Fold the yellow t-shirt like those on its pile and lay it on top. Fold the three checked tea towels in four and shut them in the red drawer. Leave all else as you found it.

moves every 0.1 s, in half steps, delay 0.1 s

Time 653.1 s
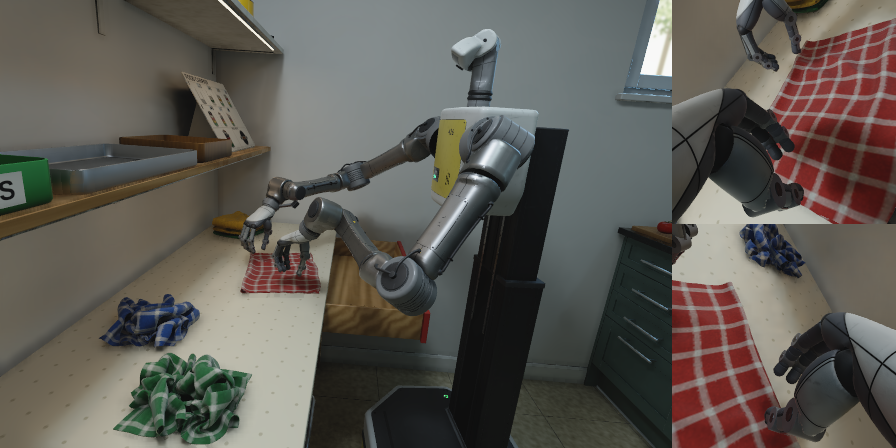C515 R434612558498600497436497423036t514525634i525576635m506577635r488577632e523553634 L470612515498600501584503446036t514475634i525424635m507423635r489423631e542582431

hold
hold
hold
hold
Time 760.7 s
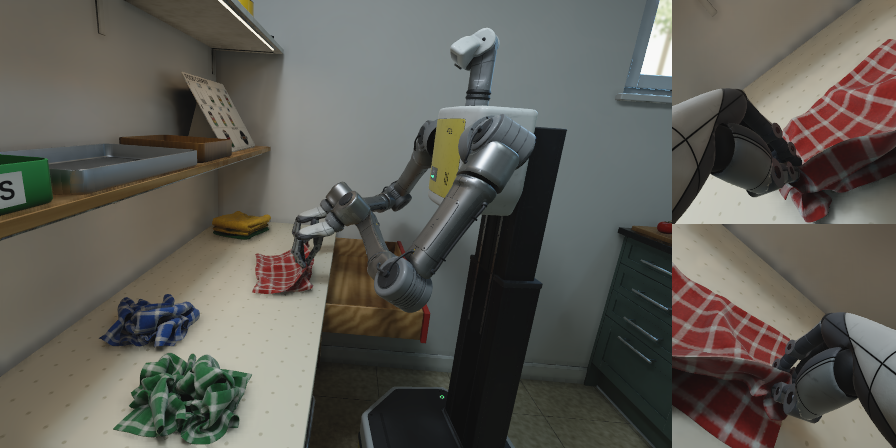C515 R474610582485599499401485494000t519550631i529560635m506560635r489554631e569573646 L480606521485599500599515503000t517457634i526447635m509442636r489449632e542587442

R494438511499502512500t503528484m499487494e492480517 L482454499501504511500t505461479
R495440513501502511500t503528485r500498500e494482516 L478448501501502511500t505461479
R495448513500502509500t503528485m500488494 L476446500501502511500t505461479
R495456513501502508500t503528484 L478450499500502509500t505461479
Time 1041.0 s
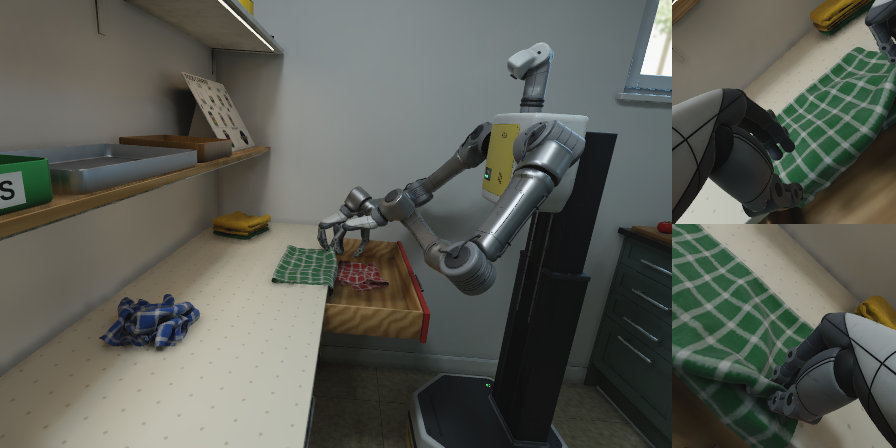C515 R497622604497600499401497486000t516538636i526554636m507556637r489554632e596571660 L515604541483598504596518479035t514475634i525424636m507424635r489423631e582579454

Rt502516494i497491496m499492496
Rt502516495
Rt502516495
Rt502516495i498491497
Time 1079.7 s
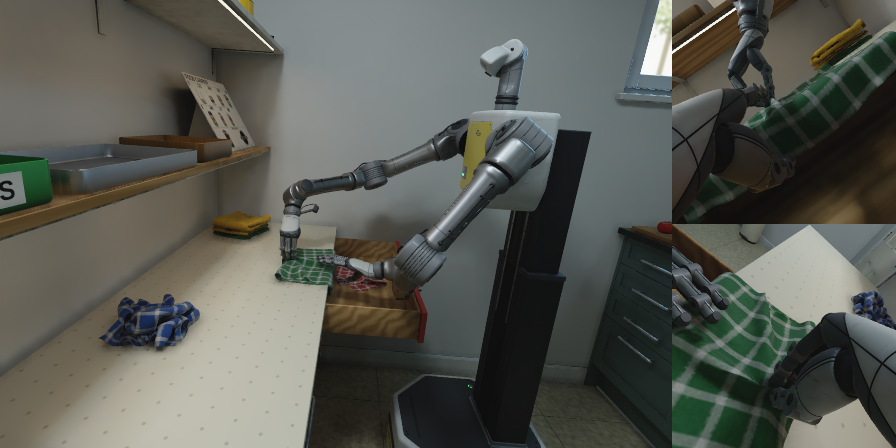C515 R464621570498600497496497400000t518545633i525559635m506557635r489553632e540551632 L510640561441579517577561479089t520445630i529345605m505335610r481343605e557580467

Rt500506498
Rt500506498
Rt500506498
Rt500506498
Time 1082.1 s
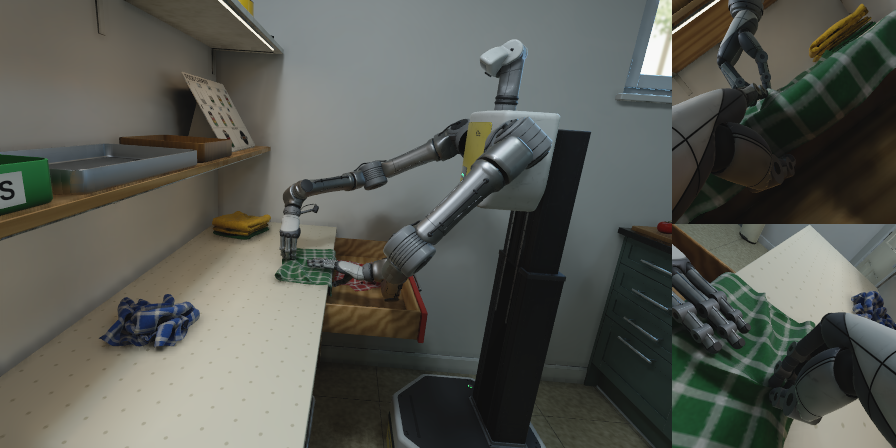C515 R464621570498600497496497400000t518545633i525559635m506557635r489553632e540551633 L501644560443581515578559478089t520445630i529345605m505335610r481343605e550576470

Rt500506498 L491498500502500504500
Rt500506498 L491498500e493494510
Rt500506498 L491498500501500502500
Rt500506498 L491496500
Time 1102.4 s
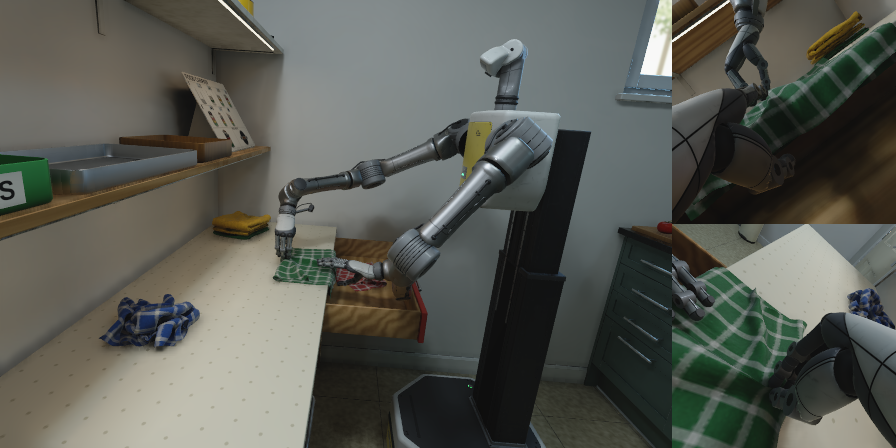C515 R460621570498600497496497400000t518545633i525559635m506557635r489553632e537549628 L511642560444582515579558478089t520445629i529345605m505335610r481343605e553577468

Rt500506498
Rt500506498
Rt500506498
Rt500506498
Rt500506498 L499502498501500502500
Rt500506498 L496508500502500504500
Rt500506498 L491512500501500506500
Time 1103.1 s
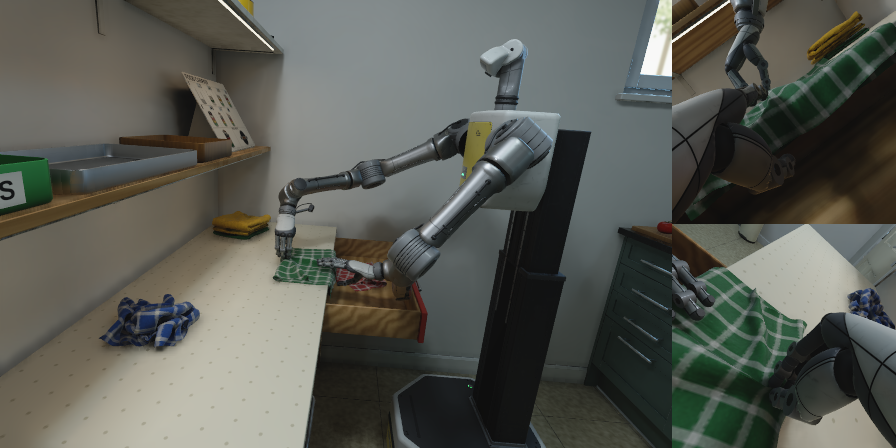C515 R460621570498600497496497400000t518545633i525559635m506557635r489553632e537549628 L511643560444581516578558479089t520445629i529345605m505335610r481343605e553577468

Rt500506498 L489510501501500506500
Rt500506498 L485506500
Rt500506498 L483502501501500502500
Rt500506498 L478498501
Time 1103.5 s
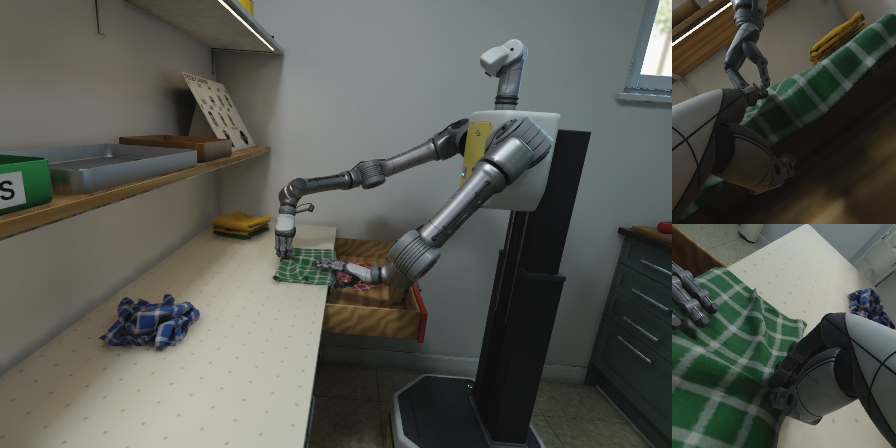C515 R460621570498600497496497400000t518545633i525559635m506557635r489553632e537549628 L508645560441579516576561479089t520445629i529345605m505335610r481343605e553578470

Rt500506498 L478498499
Rt500506498 L480498500
Rt500506498 L482498499
Rt500506498 L485498500e490492507
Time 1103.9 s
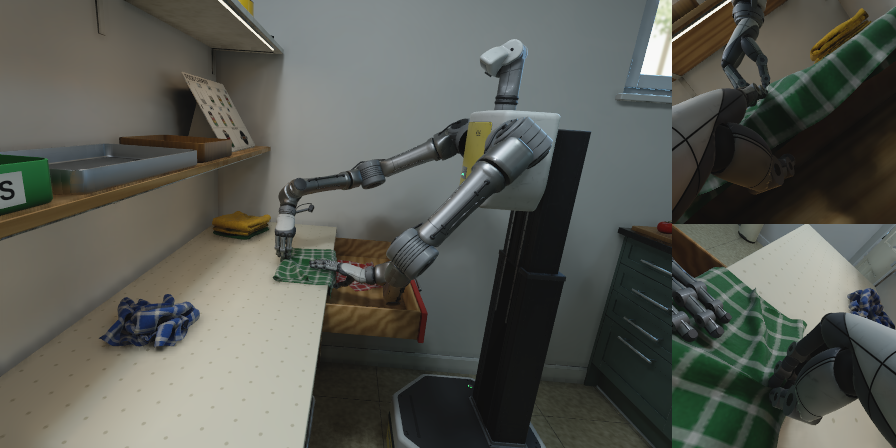C515 R460621570498600497496497400000t518545633i525559635m506557635r489553632e537549628 L503645560441579516576561479089t520445629i529345605m505335610r481343605e552577471

Rt500506498 L489498501e490492507
Rt500506498 L496498500
Rt500506498
Rt500506498
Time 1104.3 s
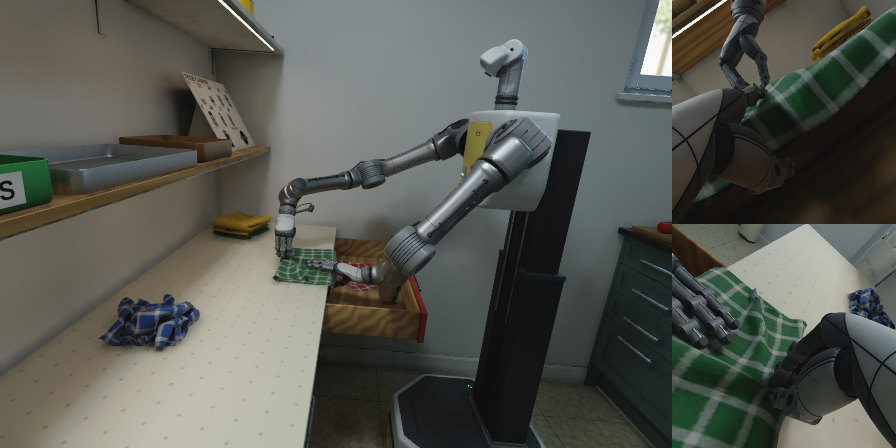C515 R460621570498600497496497400000t518545633i525559635m506557635r489553632e537549628 L500645560441579516576561479089t520445629i529345605m505335610r481343605e551576472

Rt500506498
Rt500506498
Rt500506498 L493498499
Rt500506498 L488498499
Rt500506498 L491498500
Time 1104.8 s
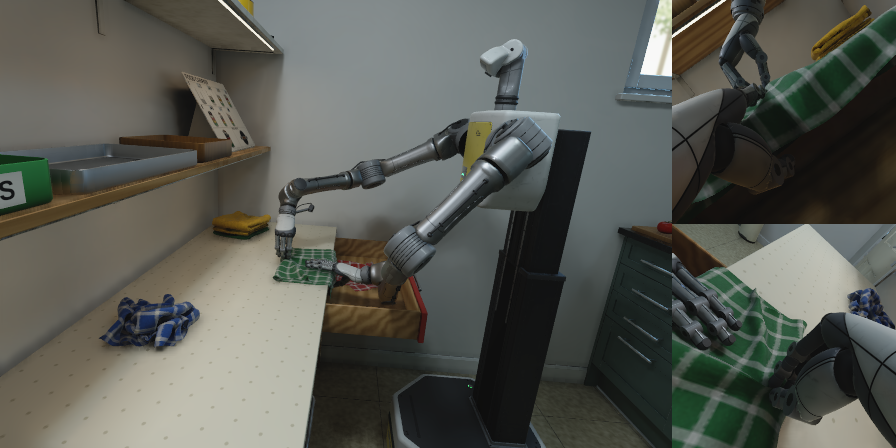C515 R460621570498600497496497400000t518545633i525559635m506557635r489553632e537549628 L499645560441579516576561479089t520445629i529345605m505335610r481343605e551576472

Rt500506498
Rt500506498
Rt500506498
Rt500506498 Lt502489494
Rt500506498 Lt503485491
Rt500506498 Lt503486491
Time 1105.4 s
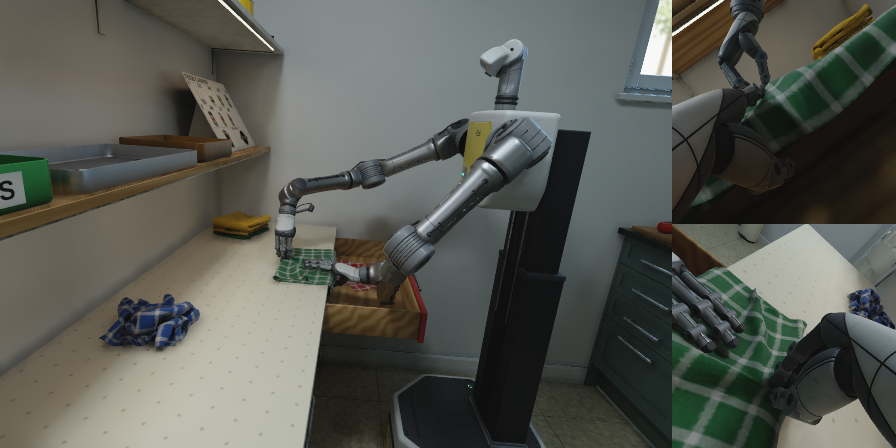C515 R460621570498600497496497400000t518545633i525559635m506557635r489553632e537549628 L498645560441579516576561479086t520443628i529345605m505335610r481343605e550576472

Rt500506498 Lt502491493
Rt500506498
Rt500506498
Rt500506498
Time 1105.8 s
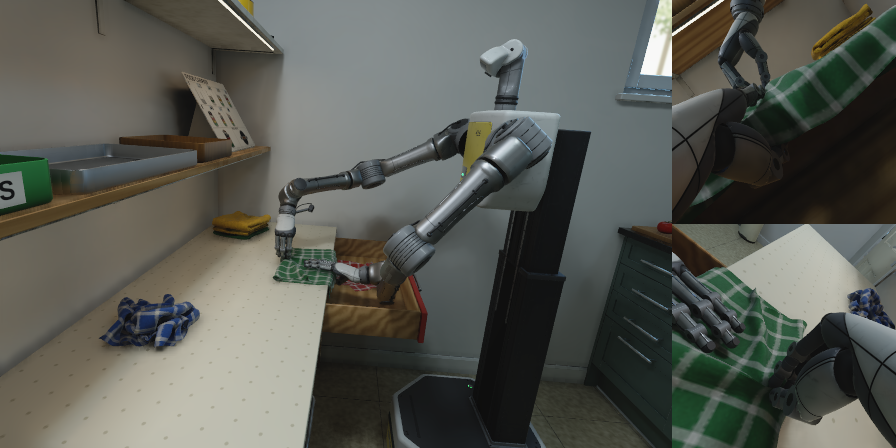C515 R460621570498600497496497400000t518545633i525559635m506557635r489553632e537549628 L498645560441579516576561479072t524428618i529345605m505335610r481343605e550576472

Rt500506498
Rt500506498
Rt500506498
Rt500506498
Rt500506498
Rt500506498
Rt500506498
Rt500506498 L504496498
Rt500506498 L505494498
Rt500506498 L507492497
Rt500506498 L510492498
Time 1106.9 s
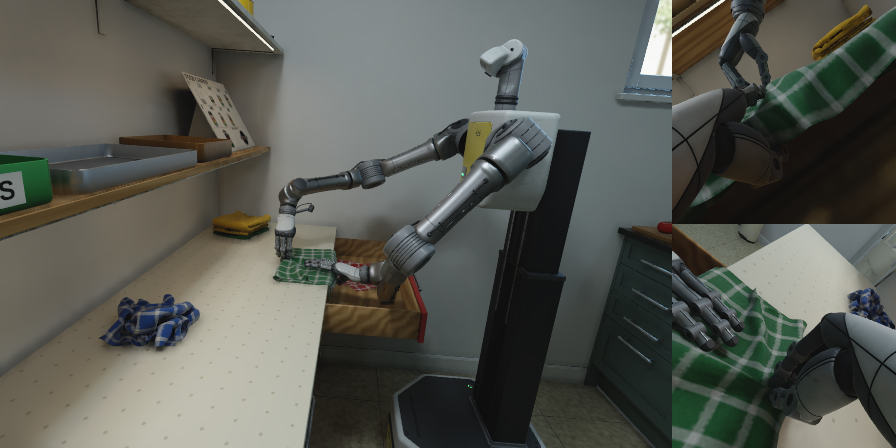C515 R460621570498600497496497400000t518545633i525559635m506557635r489553632e537549628 L498645560441579516576561479071t524427617i529345605m505335610r481343605e550576472

Rt500506498 L514494496
Rt500506498 L514496498
Rt500506498 L514498498501500502500
Rt500506498 L515498500
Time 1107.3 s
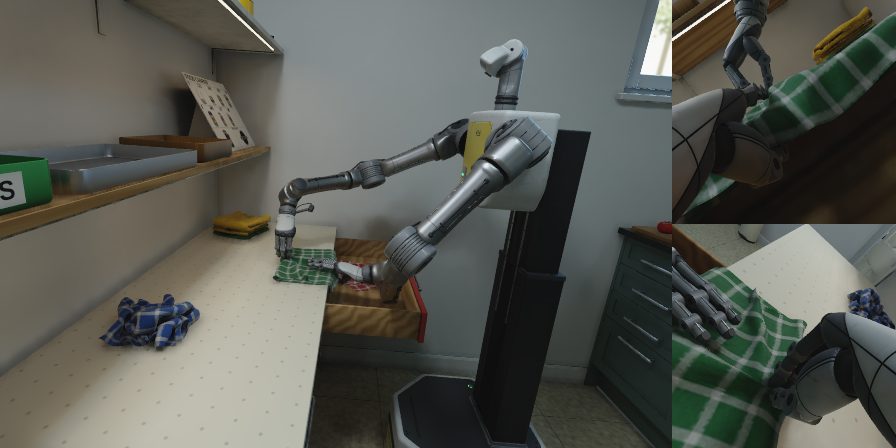C515 R460621570498600497496497400000t518545633i525559635m506557635r489553632e537549628 L501644559441579516576561479071t524427617i529345605m505335610r481343605e551576470

Rt500506498 L514496498
Rt500506498 L510496498
Rt500506498
Rt500506498
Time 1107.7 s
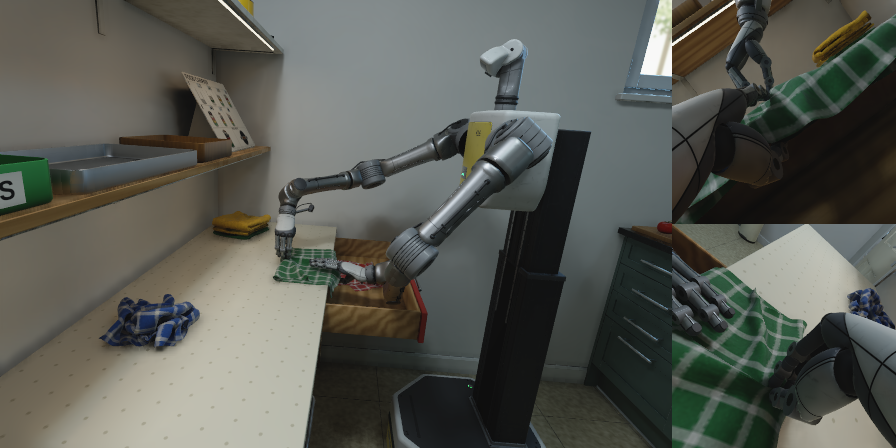C515 R460621570498600497496497400000t518545633i525559635m506557635r489553632e537549628 L503643559440578516576562479071t524427617i529345605m505335610r481343605e552577470

Rt500506498
Rt500506498
Rt500506498 L504496500
Rt500506498 L506496499
Rt500506498 L508496499
Rt500506498 L510494498
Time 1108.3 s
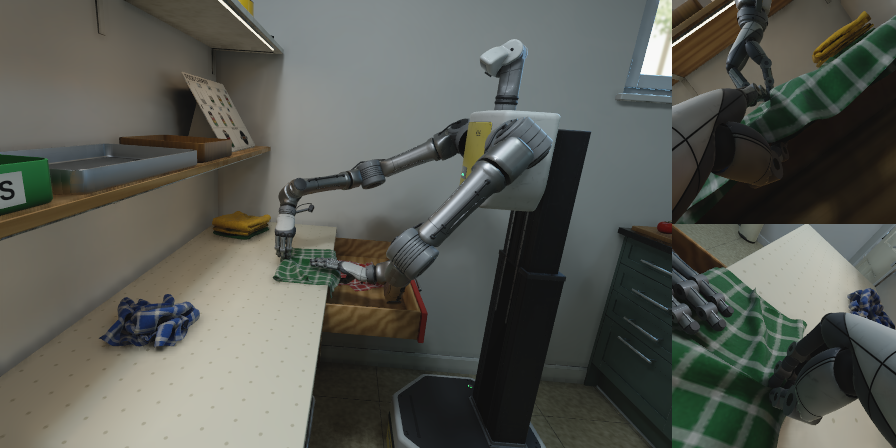C515 R460621570498600497496497400000t518545633i525559635m506557635r489553632e537549628 L504643559440578516576562479071t524427617i529345605m505335610r481343605e552577469

Rt500506498 L510492498
Rt500506498 L508490499
Rt500506498 L505488498
Rt500506498 L503486497
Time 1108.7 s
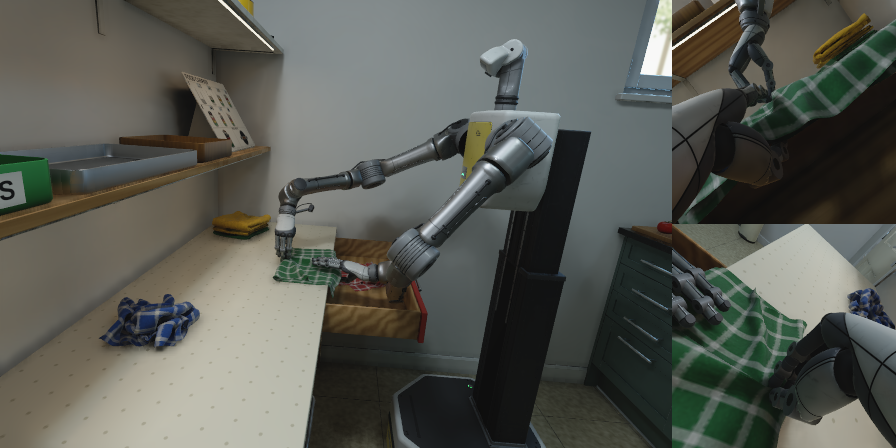C515 R460621570498600497496497400000t518545633i525559635m506557635r489553632e537549628 L505642559440578516576562479071t524427617i529345605m505335610r481343605e552577468

Rt500506498 L502486499
Rt500506498 L502486499499500498500
Rt500506498 L502486499
Rt500506498 L502486499
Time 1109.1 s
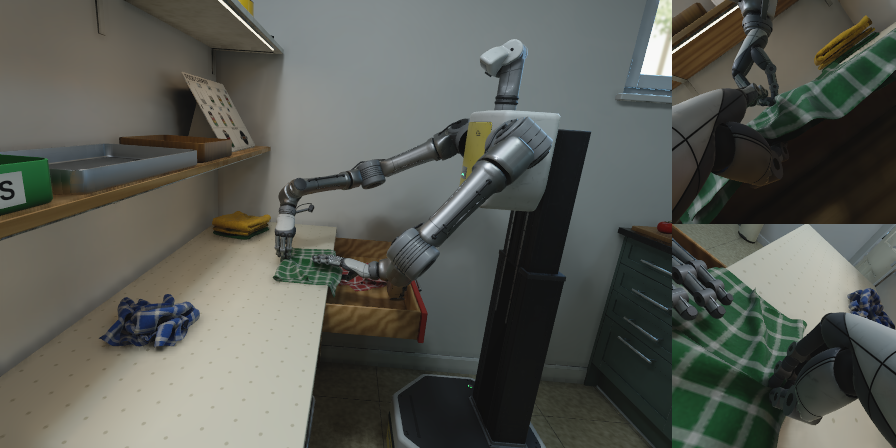C515 R460621570498600497496497400000t518545633i525559635m506557635r489553632e537549628 L506639559441579516576561479071t524427617i529345605m505335610r481343605e552576467

Rt500506498 L502488499
Rt500506498 L502488499499500498500
Rt500506498 L502490499
Rt500506498 L502492499
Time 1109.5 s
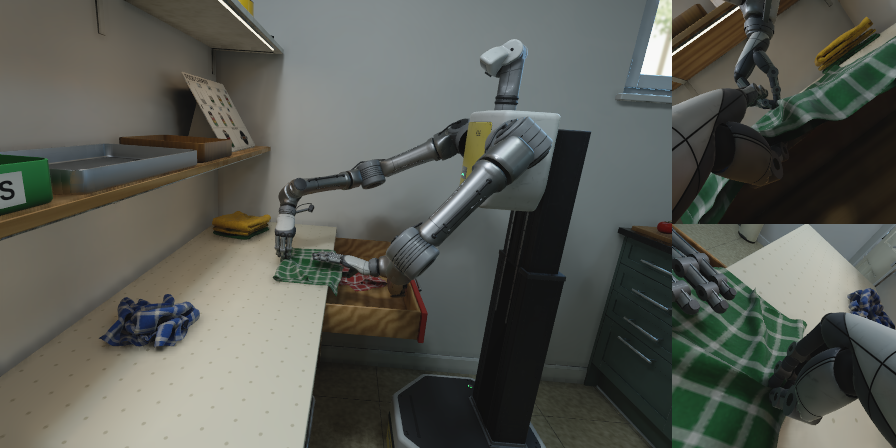C515 R460621570498600497496497400000t518545633i525559635m506557635r489553632e537549628 L506637559441580516577561479071t524427617i529345605m505335610r481343605e551575466

Rt500506498
Rt500506498
Rt500506498
Rt500506498
Rt500506498
Rt500506498 L502496499
Rt500506498 L500494500e492492501
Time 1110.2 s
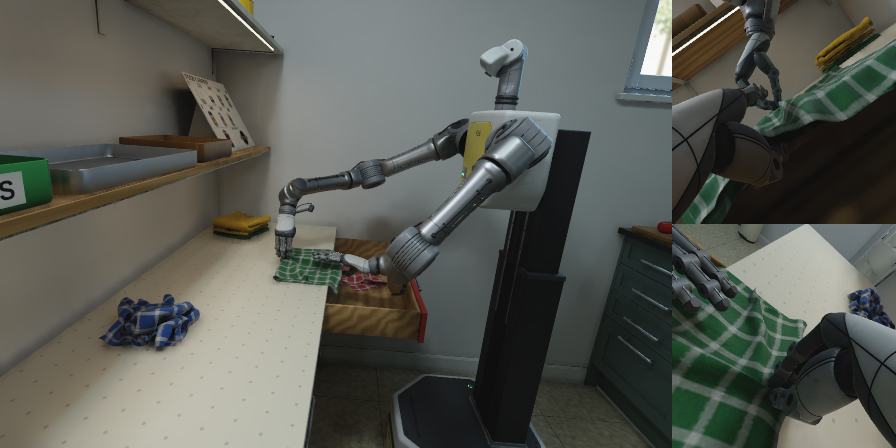C515 R460621570498600497496497400000t518545633i525559635m506557635r489553632e537549628 L506636558442580516577560479071t524427617i529345605m505335610r481343605e551575466

Rt500506498 L500490500501500497500
Rt500506498 L500486500
Rt500506498 L500486500
Rt500506498 L500484500
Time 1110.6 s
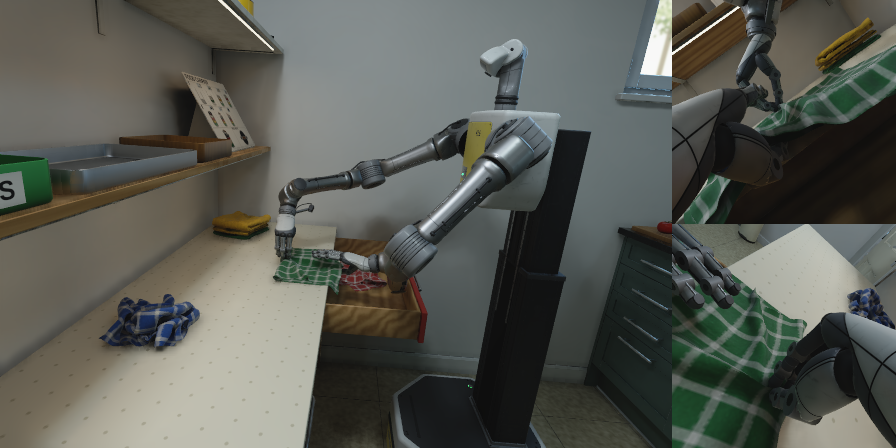C515 R460621570498600497496497400000t518545633i525559635m506557635r489553632e537549628 L506634559443580516578559479072t524428618i529345605m505335610r481343605e550574465

Rt500506498 L500482500499500498500t500499501
Rt500506498 L497482499t500499501
Rt500506498 L497484499t500499500
Rt500506498 L497484499t500500499
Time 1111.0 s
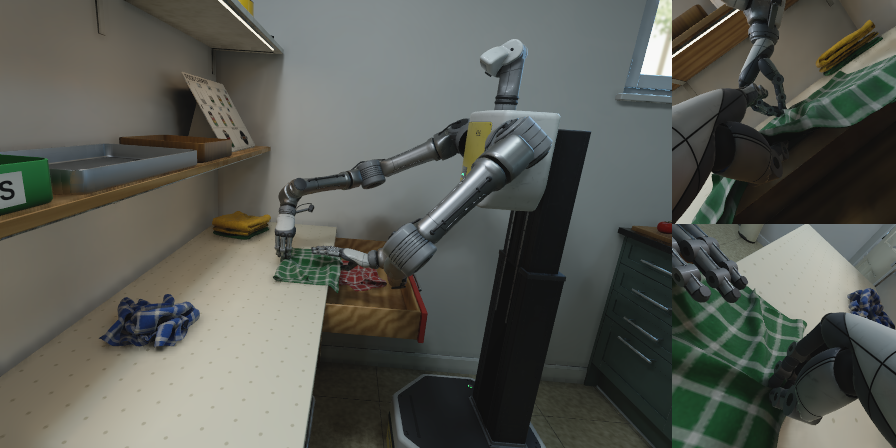C515 R460621570498600497496497400000t518545633i525559635m506557635r489553632e537549628 L505631559444581516578559479071t524427619i529345605m505335610r481343605e549573464

Rt500506498 L496484500499500498500
Rt500506498 L494484501e487488501
Rt500506498 L492484501e487488501
Rt500506498 L492486501e489490501
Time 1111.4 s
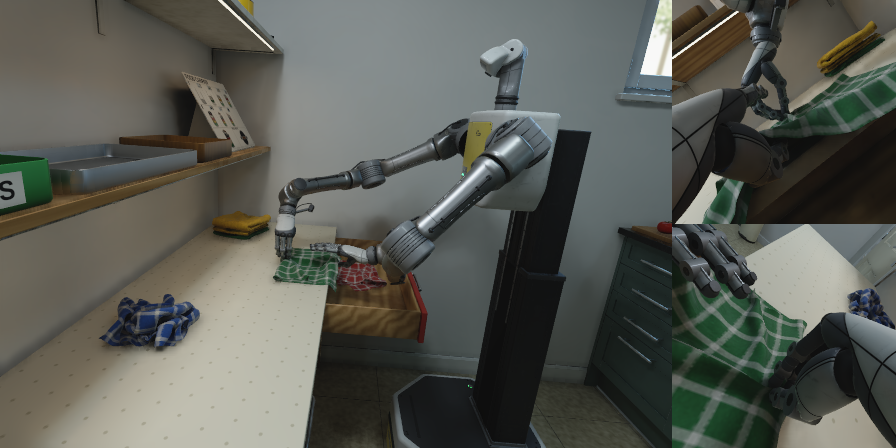C515 R460621570498600497496497400000t518545633i525559635m506557635r489553632e537549628 L504628559444582515579558478071t524427618i529345605m505335610r481343605e547571464

Rt500506498 L494490501
Rt500506498 L497492499
Rt500506498 L497494499500500500500
Rt500506498 L500496500
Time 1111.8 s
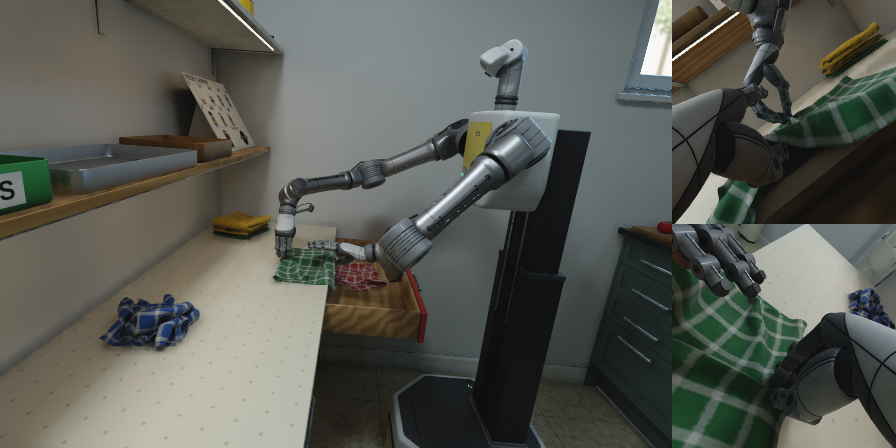C515 R460621570498600497496497400000t518545633i525559635m506557635r489553632e537549628 L502626559444582515579558478071t524427618i529345605m505335610r481343605e546569463

Rt500506498
Rt500506498
Rt500506498
Rt500506498 Lt498510508
Rt500506498 Lt496516510
Rt500506498 Lt497515509
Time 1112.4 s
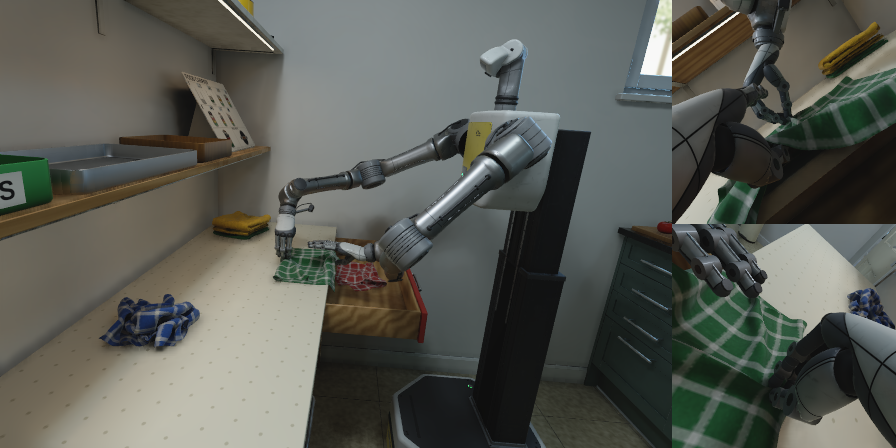C515 R460621570498600497496497400000t518545633i525559635m506557635r489553632e537549628 L502626559444582515579558478076t522432622i529345605m505335610r481343605e546569463

Rt500506498 Lt498509505
Rt500506498
Rt500506498
Rt500506498
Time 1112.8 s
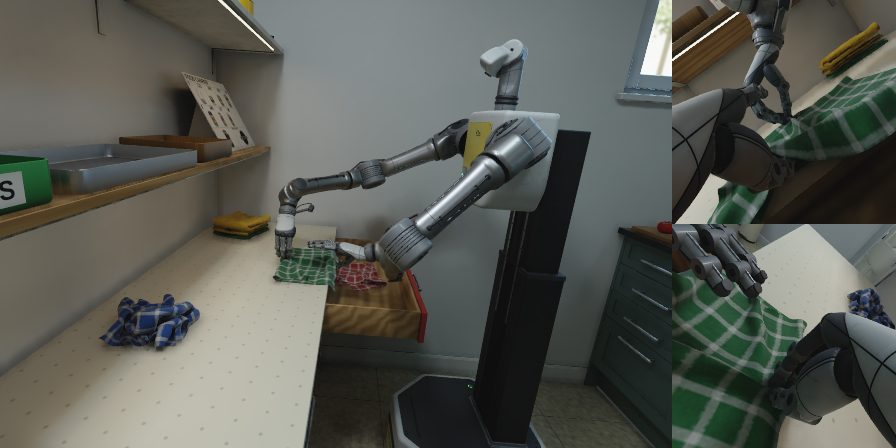C515 R460621570498600497496497400000t518545633i525559635m506557635r489553632e537549628 L502626559444582515579558478089t520445629i529345605m505335610r481343605e546569463

Rt500506498
Rt500506498
Rt500506498
Rt500506498
Rt500506498
Rt500506498
Rt500506498 Li499504505m500505506r501503503
Rt500506498 Li499502503m501507507r504506507
Rt500506498 Li499502503m502507507r506506507
Rt500506498 Li500507507m502507507r505507506
Rt500506498 Li503507507m502508507r502507506
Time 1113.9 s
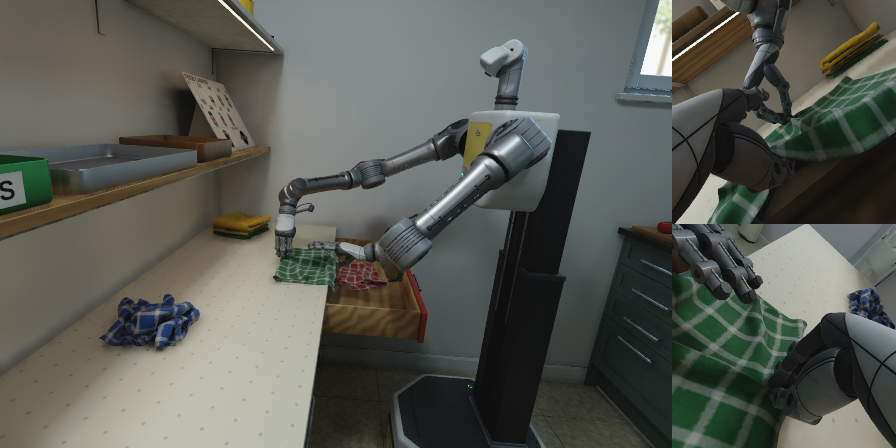C515 R460621570498600497496497400000t518545633i525559635m506557635r489553632e537549628 L502626559444582515579558478084t520445630i528347608m506341617r485348611e546569463

Rt500506498 Li505507507m503508507r499507506
Rt500506498 Li505508506m502508506r497508506
Rt500506498 Li505508506m501508506r498508506
Rt500506498 Li505508506m500508506r499508505
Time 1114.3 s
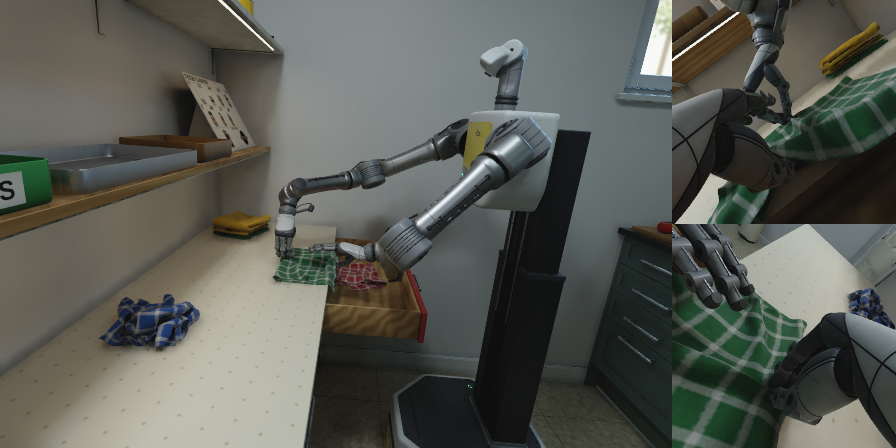C515 R460621570498600497496497400000t518545633i525559635m506557635r489553632e537549628 L502626559444582515579558478075t520445630i533357617m509351626r485358619e546569463

Rt500506498 Li503508505m500509505r500508505
Rt500506498 Li501508505m499509505r501508505
Rt500506498 Li499508505m499509505r501508504
Rt500506498 Li498508504m500509504r501509504
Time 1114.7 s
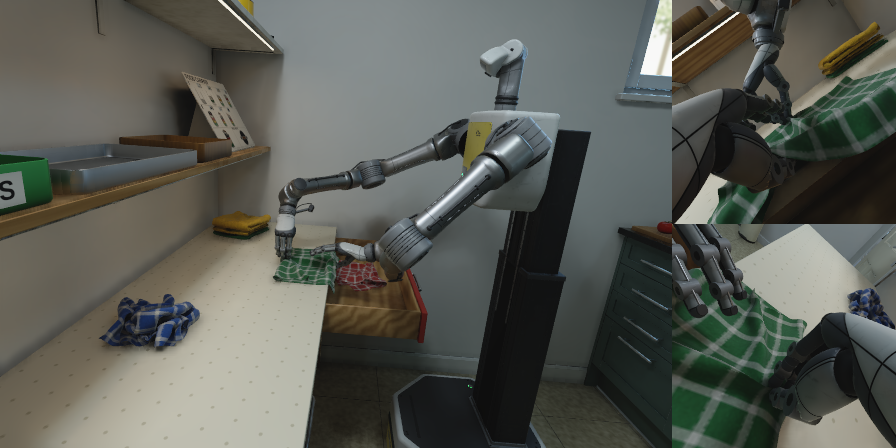C515 R460621570498600497496497400000t518545633i525559635m506557635r489553632e537549628 L502626559444582515579558478063t520445630i537370626m509362633r485368626e546569463

Rt500506498 Li498508504m500509504r500509504
Rt500506498 Li499508504m500509504r500509503
Rt500506498 Li499509503m500509503r501509503
Rt500506498 Li499509503m500510503r501509503
